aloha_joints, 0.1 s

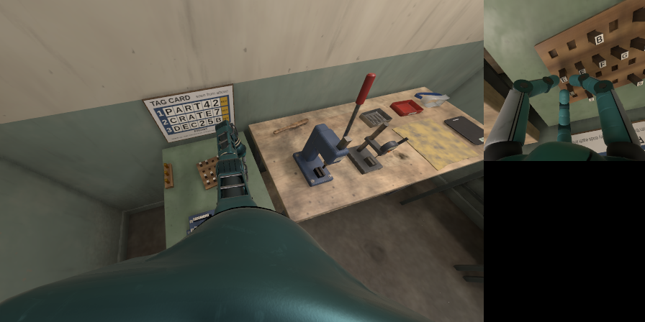R joints -16 46 38 -28 -102 -55, 579 105 65, 7 11 -99, 33 94 13, 20, tips 0 -18 152, 16 9 153, -16 9 153. Torso joints 792. Base. Camera 99 9 823, 53 7 -84, 12 -99 0
[-0.282, 0.803, 0.662, -0.483, -1.777, -0.960, 0.14, 0.000, -0.018, 0.152, 0.016, 0.009, 0.153, -0.016, 0.009, 0.153, 0.792, 0.000, 0.000, 0.000]

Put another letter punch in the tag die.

[-0.277, 0.817, 0.596, -0.475, -1.723, -0.948, 0.14, 0.000, -0.018, 0.152, 0.015, 0.009, 0.153, -0.016, 0.009, 0.153, 0.792, 0.000, 0.000, 0.000]
